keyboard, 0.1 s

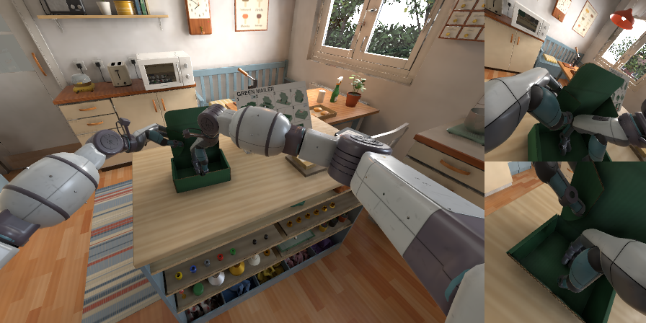R -167 523 604, 5 94 -34, -54 31 78, 30, tips 22 32 153, 30 84 155, 6 82 154. L -256 408 663, 85 47 22, 25 0 -97, 16, tips 22 -38 152, 30 -73 153, 6 -76 154. Base. Head -19 38. Camera 553, 0 61 79, 100 0 0

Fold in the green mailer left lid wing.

R> z13 middle 0 1 0 L> x16 index 0 1 0
